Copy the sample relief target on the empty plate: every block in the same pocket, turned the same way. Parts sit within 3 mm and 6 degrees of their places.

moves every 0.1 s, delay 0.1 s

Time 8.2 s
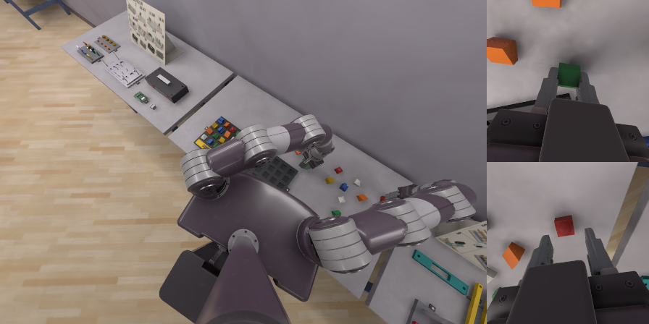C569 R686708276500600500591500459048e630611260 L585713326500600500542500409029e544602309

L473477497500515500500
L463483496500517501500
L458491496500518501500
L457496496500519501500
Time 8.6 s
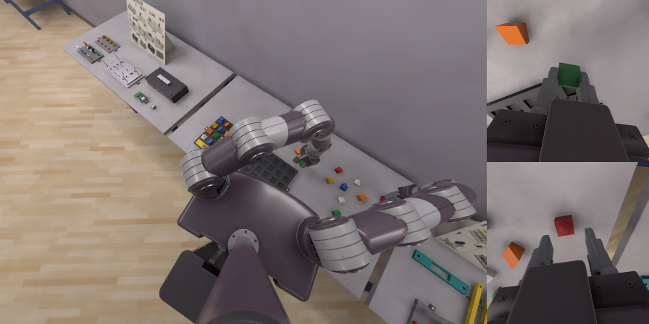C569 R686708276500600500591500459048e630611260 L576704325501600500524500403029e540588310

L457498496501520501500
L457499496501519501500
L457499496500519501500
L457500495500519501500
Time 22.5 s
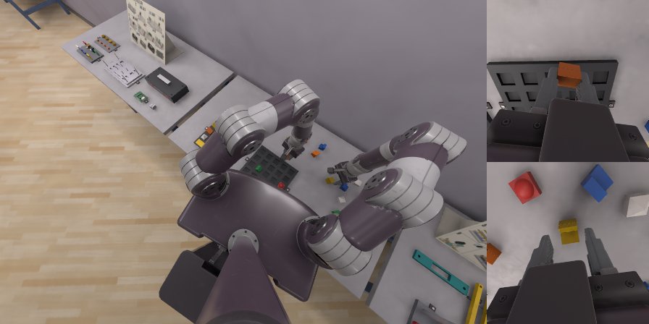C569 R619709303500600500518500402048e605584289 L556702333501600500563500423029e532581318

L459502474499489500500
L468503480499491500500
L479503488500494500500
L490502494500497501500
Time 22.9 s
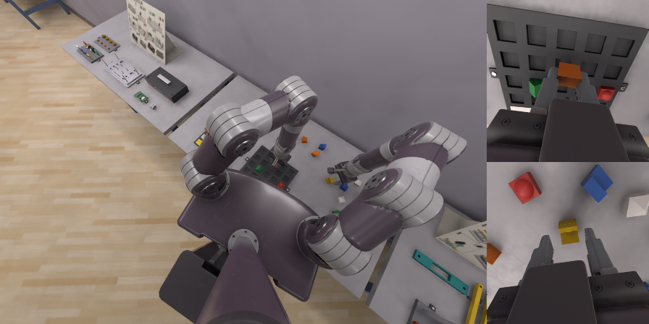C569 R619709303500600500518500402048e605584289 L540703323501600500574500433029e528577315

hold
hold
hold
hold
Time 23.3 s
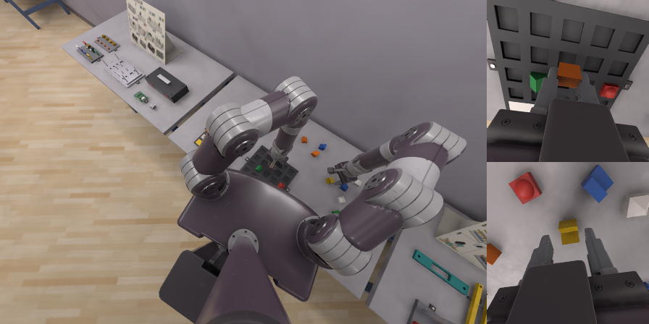C569 R619709303500600500518500402048e605584289 L538703322500600500576500435029e528577315

hold
hold
R498498500 L498500500
hold
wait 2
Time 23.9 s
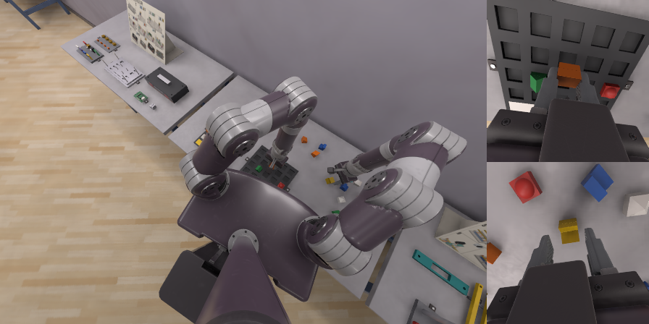C569 R618708303500600500518500402048e604584289 L538704322500600500576500435029e528577315

R497506499 L499507500501499499500
R496514498e501507501 L498516501502498498500e509515507
R496518498500501500500 L498520501
R498517499 L498519501
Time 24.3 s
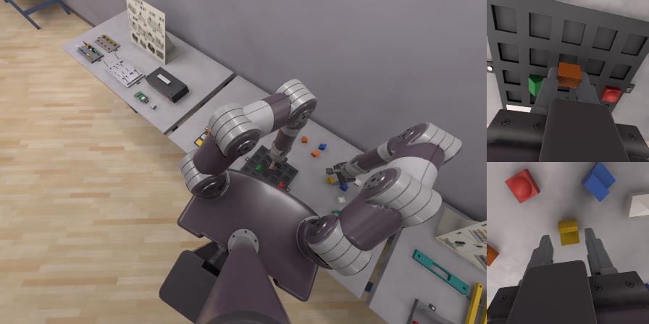C569 R618712303500600500518500402048e605587290 L538707322501600501577500436029e530581317

R498513499 L499515500
R499507499501500499469 L499510499
R498503499 L498507499
R498501499 L498505499
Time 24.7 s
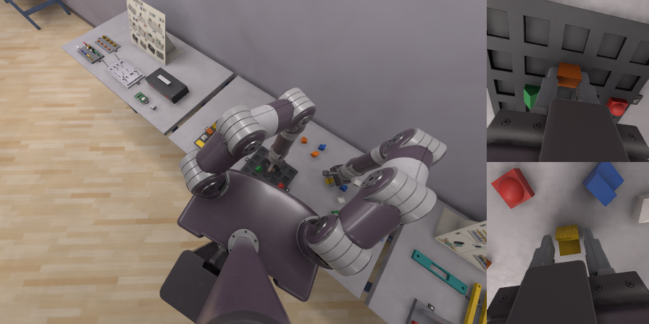C569 R617719302500600500517500401029e605593290 L537715322501600502577500436029e532588317

hold
L499500500
hold
hold
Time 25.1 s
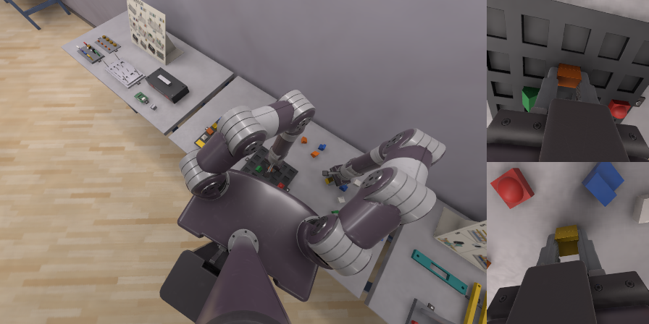C569 R617719302500600500517500401029e606593290 L538716322502600502577500436029e533589318

R499493499 L499500500500500500510
R499484499 L499500500500500500508
R499475500 L499499500
R497470500500499500500 L498497499
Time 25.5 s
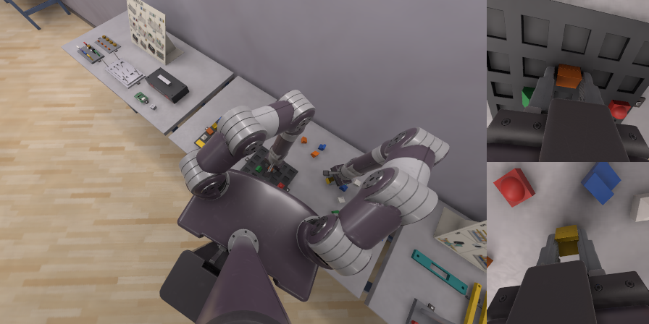C569 R617716302500600501517500401029e605590290 L537717322501600501577500436037e533590318

R489474500500497500500 L498494499
R480481501499494501500 L499491499
R465488503499491501500 L499483500
R453491505500489500500 L499476501500501500500
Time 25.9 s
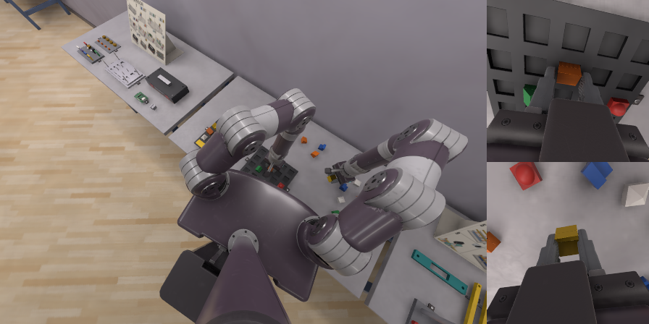C569 R614706303500600500521500402029e601581289 L537715322501600502577500436037e532588318

R445494505500489500500 L498480506500503500500
R444497504500489500500e460496513 L496490512500506500511e498493504
R444499505500488500500e458499512 L494496522500510500500
R444499505500488500500 L493498530500512501500
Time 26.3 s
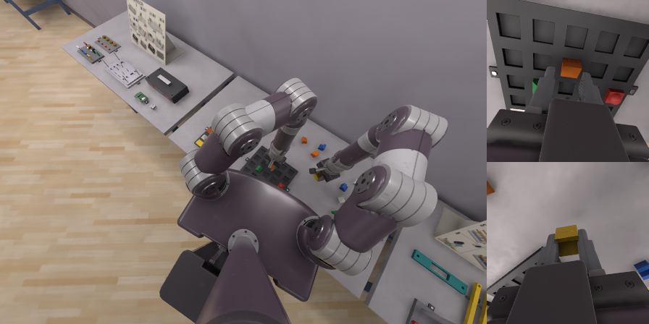C569 R596703305500600500534500406029e587577295 L537707324502600502575500434037e530581319

R444499506499488500500 L493498535500512501500
R445499506500488500500 L492499535500512501500
R445499506500488501500 L492499535500512500500
R445498506500489501500 L492499535500512500500
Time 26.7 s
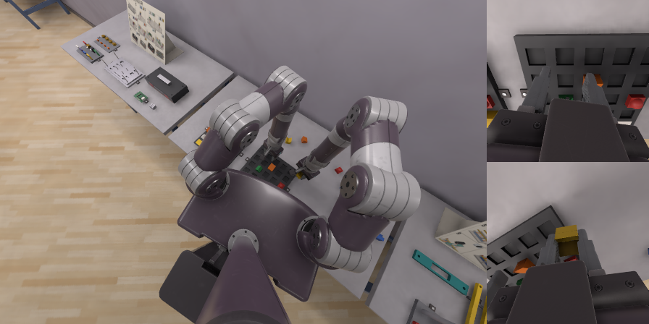C569 R570703306501600500552500415029e569575301 L535706338501600501561500421048e525580328

R445499506500489501500 L493499534500512500500
R445499506500488500500 L493499535501513501500
R446500506500488500500 L493499534501513501500
R450501506500489500500 L494499532501512501500
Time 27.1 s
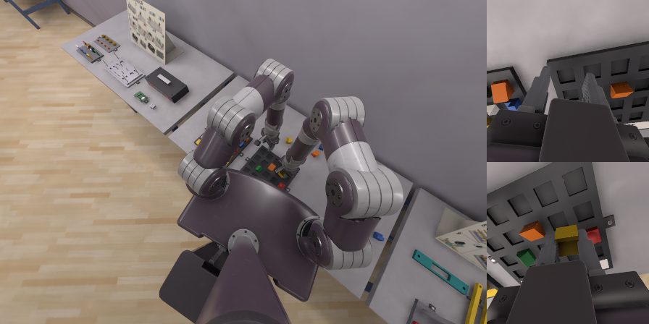C569 R548703309500600500565500424029e548576302 L532706353501600500546500411048e519582337

R462501505501490500500 L496499524501510500500
R475502504501492500500 L497499514500507500500
R488501503 L499499505500504500500
Re502504484 L501499501
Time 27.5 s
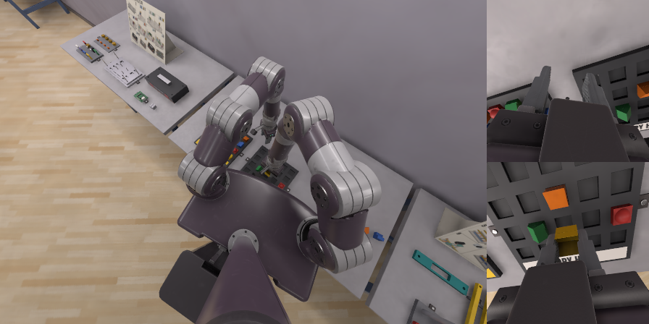C569 R533704310500600500576500435029e535577302 L530706364501600500532499405048e516584341

Re505503483
Re505503484
Re505503484
Re505503484
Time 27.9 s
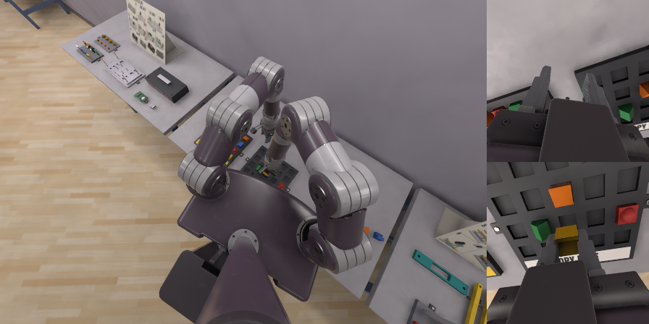C569 R531704311500600500576500435029e534577302 L530706364501600500531500405048e515584341

Re506503484 L500499498
R501500498 L501499498
Re506503485
R501499499
Re506503485
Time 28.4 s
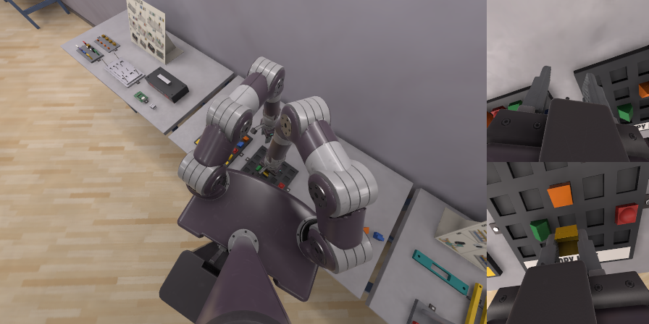C569 R532704311500600500576500435029e534577302 L531706364501600500531500405048e515584341

Re505503485
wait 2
R500508499
R501517499
R501520499
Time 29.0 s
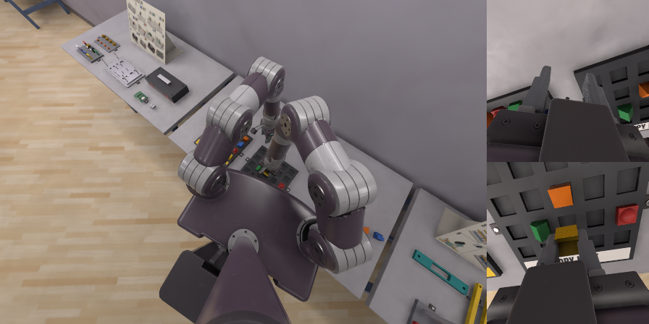C569 R532705311500600500576500435029e534578303 L531706364501600500531500405048e515584341

R500518499
R500514499
R500511499
R500507499
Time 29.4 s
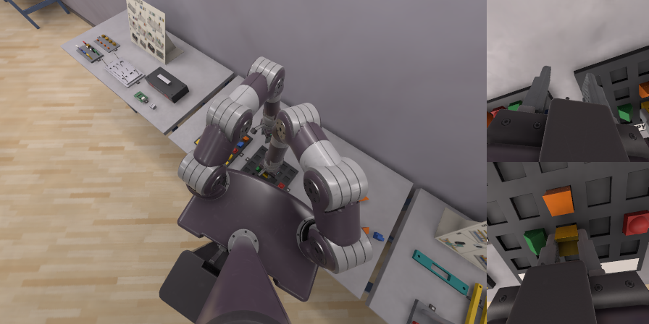C569 R532714311500600500576500435029e533586305 L531706364501600500531500405048e515584341

R500505499
hold
R500500499
hold
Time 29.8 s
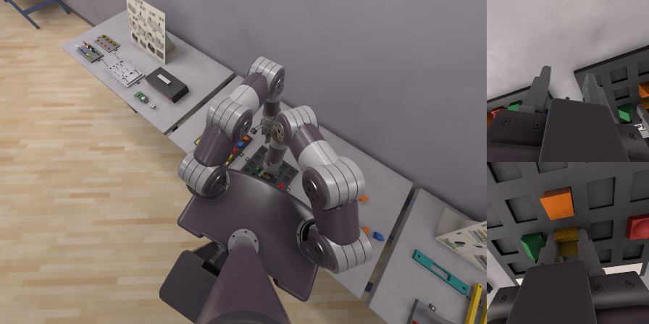C569 R532716311500600500576500435029e533589306 L531706364501600500531500405048e515584341

hold
R500500499500500500510 L500498499
R500500499500500500508
R500499500 L500497498
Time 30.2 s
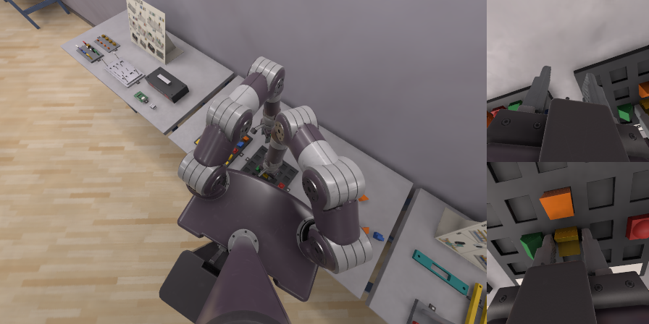C569 R532716311500600500576500435039e533589306 L531705364501600500531500405048e515584341

R500497500
R500494499
R500491499
R500482499
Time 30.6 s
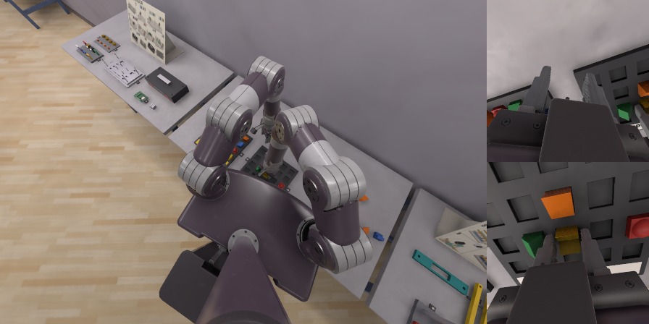C569 R532715311500600500576500435037e533588305 L530705364501600500531500405048e515583341

R502474498500499500500
R509479494500497500500
R519488490500495500511
R534494483500493500500
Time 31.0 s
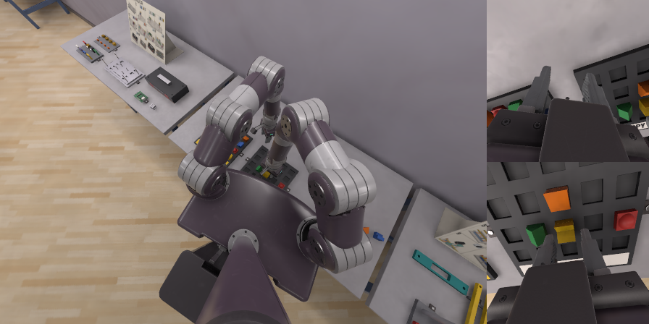C569 R534707310500600501578500437039e535580303 L531705364501600500531500405048e515583341

R546496478500492500500 L502499499
R552498475500491499500 L508499497501503500500
R554499474499490499500 L517499493501507500500
R554499473499490499500 L531498487500511500500
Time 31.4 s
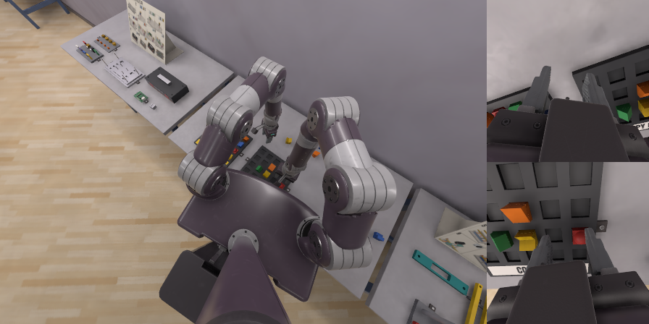C569 R553705301499600501585501447048e550578304 L533705363501600500528500404048e516584340

R554499474500491499500e560502495 L542498484500513500500e513503491
R555500474500491498500 L548499482500513500500e527510480
R555500474500491498500 L549499481500513500500e527511480
R554500473500491498500 L548499481500513500500
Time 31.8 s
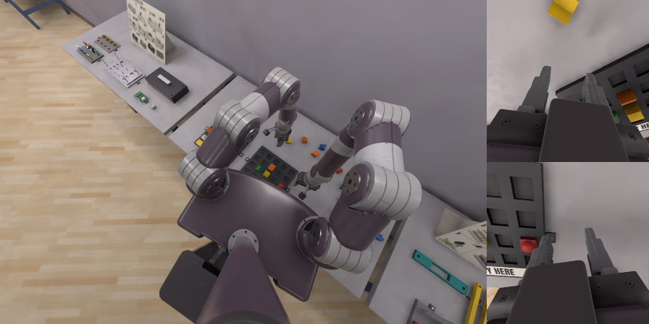C569 R575705291499600500591501460048e576578301 L550705357500600500510500400048e525586334

R553499474499491498500 L548498482500514499500
R553499474499490498500 L548499482500514499500
R552499475499490498500 L547499482500513499500
R551499475499491498500 L546499482500513499500
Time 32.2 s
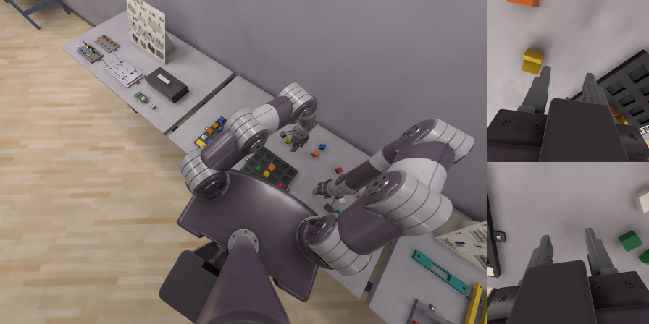C569 R597705280499600501596501473048e599578287 L570705350499600500490500400048e534591326

R548499476499491498500 L543499483500514499500
R536499483499493499500 L532499488500512499500
R522499489499494499500 L520499493500508499500
R510499496 L508499497500504499500
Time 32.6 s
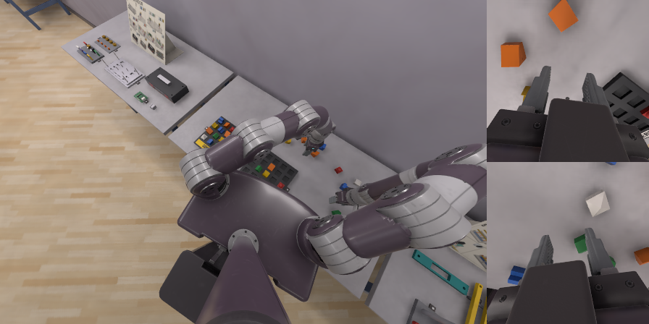C569 R614705272499600501599501484048e612577272 L585705345499600501473500404048e540600320

R502499499 L501500499
L499499500
hold
hold
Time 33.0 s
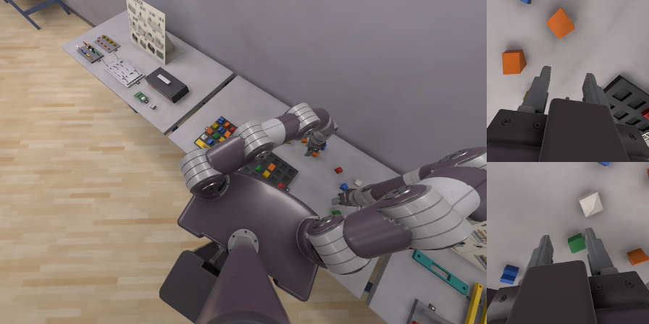C569 R616705271500600500599500486048e614578270 L587705344500600500471500404048e541602318

hold
hold
R498499500 L498499501
hold
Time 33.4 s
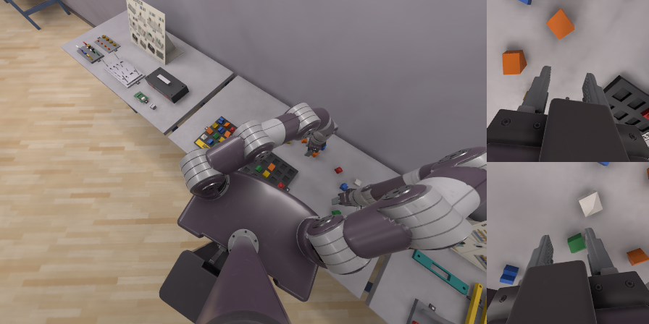C569 R616705271500600500599500486048e614578270 L587705344500600500471500404048e541602318

hold
hold
B500500499
B500498491
B501493477
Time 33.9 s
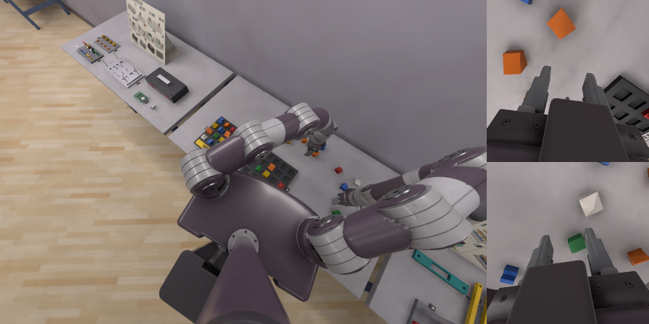C569 R616705271500600500599500486048e614578271 L587705345500600500471500404048e541602319

B502488461
B502485447
L501499498 B502482436
B502480430
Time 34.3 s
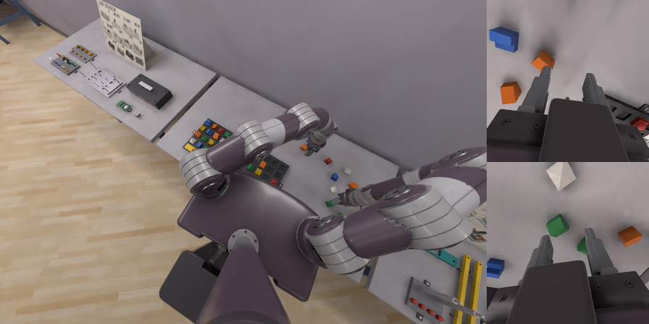C569 R616705271500600500599500486048e614578270 L588705344500600500471500404048e542602318

B503479429
B502480432
B502483439
B502486450
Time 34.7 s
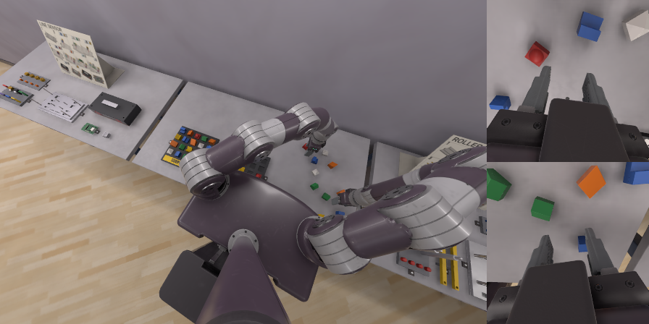C569 R616705271500600500599500486048e613578270 L587705344500600501471500404048e541602319

B502490465
B501495482
hold
hold
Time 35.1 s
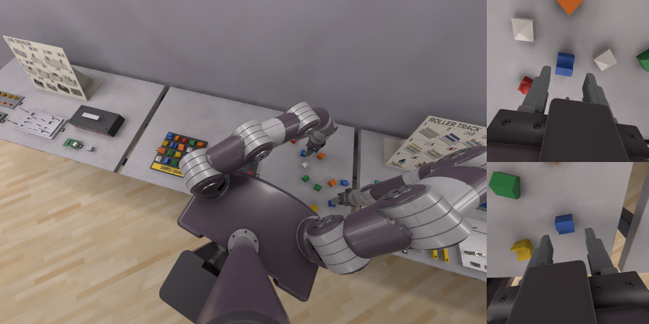C569 R615705272500600500599500486048e612578271 L586705345500600501471501404048e540602319

hold
hold
hold
hold
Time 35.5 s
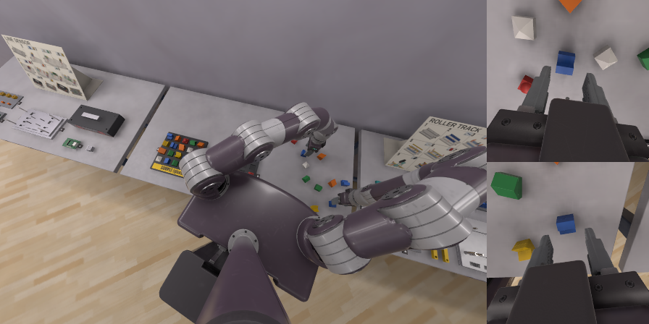C569 R616705271500600500599500486048e614578270 L587705344500600500471500404048e541602318

hold
hold
L498506502
L498513503
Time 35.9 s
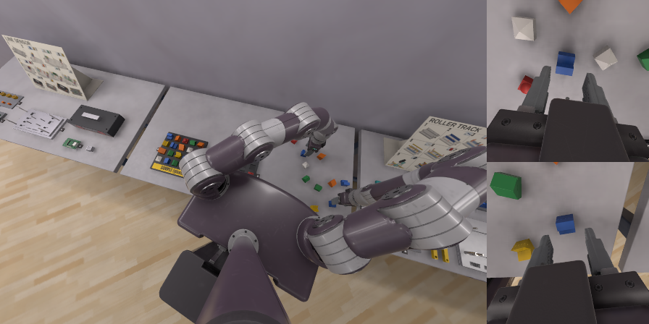C569 R616705271500600500599500486048e614578270 L587705345500600500471500404048e541602319

L498517502
L499517501
L498517500
L498516500
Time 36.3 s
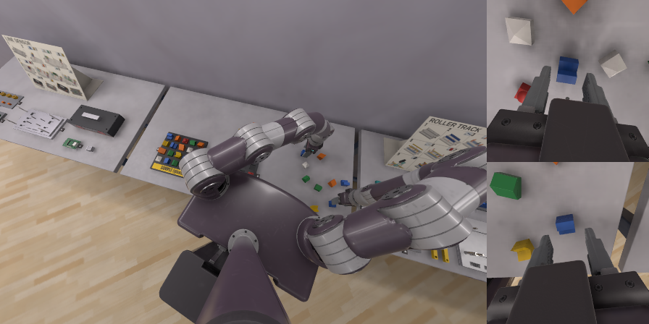C569 R616705271500600500599500486048e614578270 L587713346500600500471500404048e541609319

L498513500
L499509499500500499469
L499504499
hold
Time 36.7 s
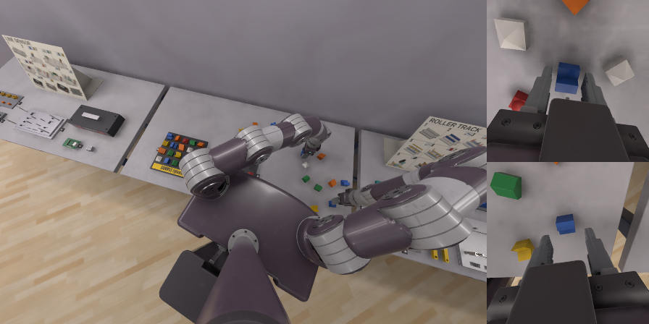C569 R616705271500600500599500486048e614578270 L587718346500600500471500404030e541615319

L499499500500500500500
hold
hold
hold
hold
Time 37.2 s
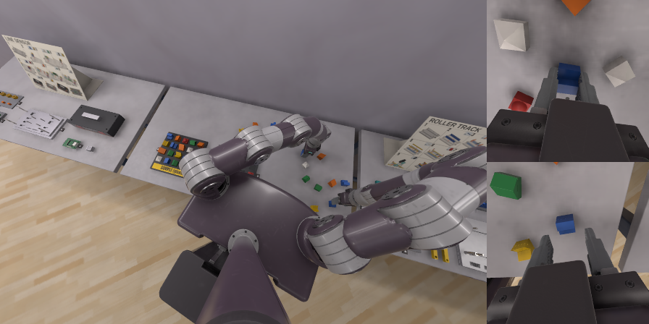C569 R616705271500600500599500486048e614578270 L587718346500600500471500404029e541616319

hold
R498502500 L498492499
R497505501 L498483499
R497507501500501500500 L499474500
R497507501 L497471500
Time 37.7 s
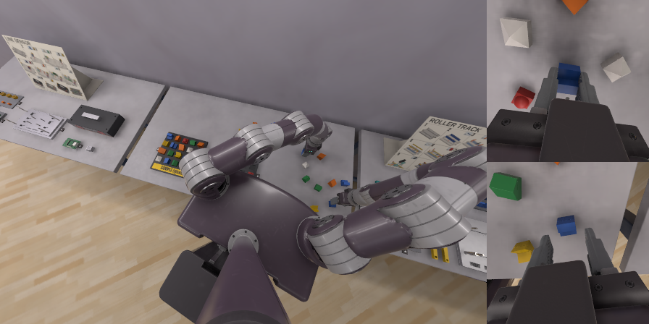C569 R615706272500600500599500486048e614579271 L587715346500600500471500404029e541612319

L490474499
R498501500 L480481498
R499499500 L464488497
L450491496
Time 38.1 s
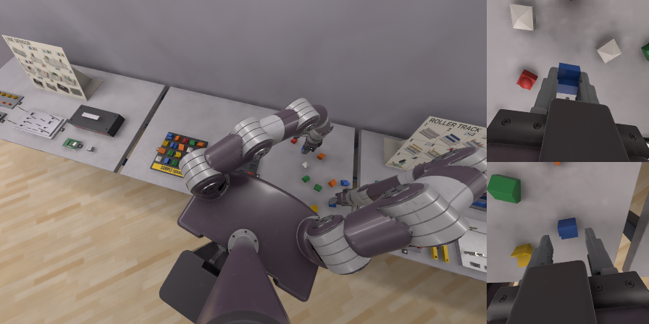C569 R615709272500600500599500485048e614581272 L581705345501600500471501404029e540599320

L443494494
L442497494500499501500
L443499495
L443500495
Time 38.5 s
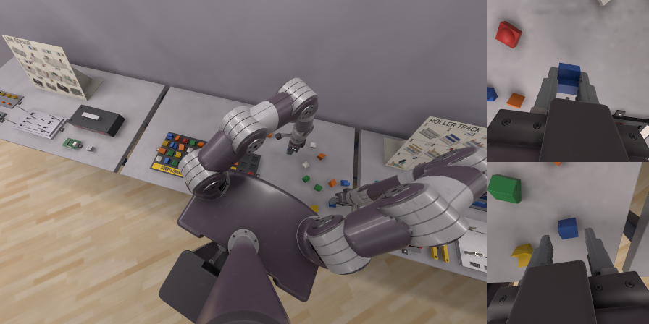C569 R615709272500600500599500485048e614581272 L559703343501600500471501404029e533585323

L443500495
L442500495
L443500495
L443500495
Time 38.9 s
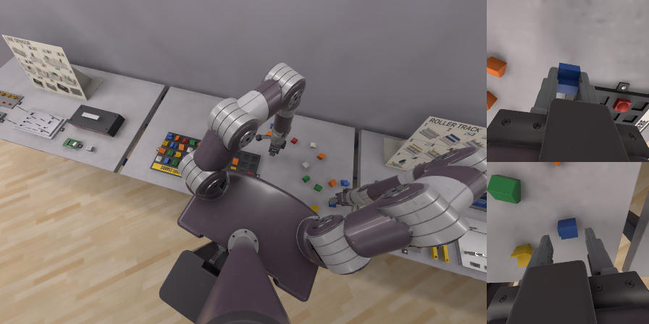C569 R615709272500600500599500485048e614581272 L538703341501600500471500404029e524578328

L442500495500500501500
L442500495
L442500494
L443500495
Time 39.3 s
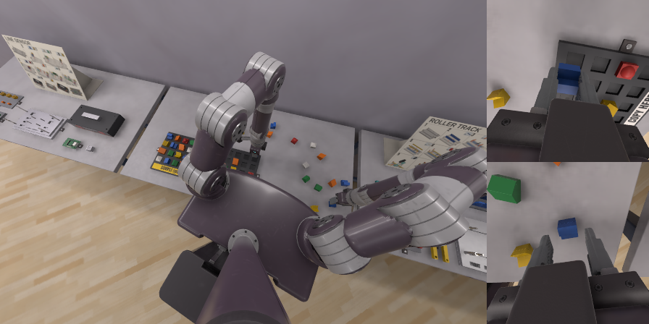C569 R615709272500600500599500485048e615581272 L512703339501600500471500404029e512576334

L443500495
L443501495
L443502495
L447503495
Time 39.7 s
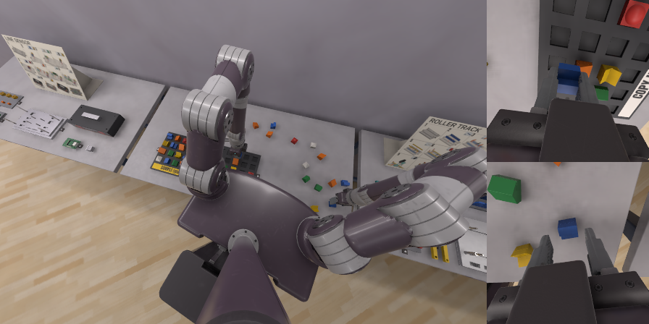C569 R615709272500600500599500485048e615581272 L489703336502600499471500404029e494576342

L460503496
L475503497
L488502498
L496501499
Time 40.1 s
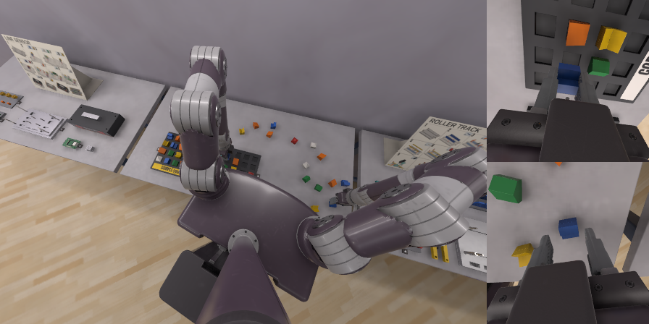C569 R616709272500600500599500485048e615581272 L476704335501600500471500404029e477578346

Le503502509
Le503502509
hold
hold
